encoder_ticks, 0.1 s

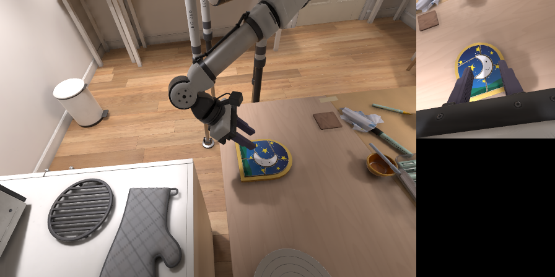R joints -44 107 114 105 -77 -103 26, 727 133 138, -1 73 -69, 100 7 6, 43. Torso joints 625. Base. Camera 1095 124 603, -60 -18 -78, -17 98 -9
1550,3265,3342,3244,1174,875,2346,43,625,0,0,2048

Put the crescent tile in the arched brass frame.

1560,3280,3320,3246,1151,855,2345,83,625,0,0,2048
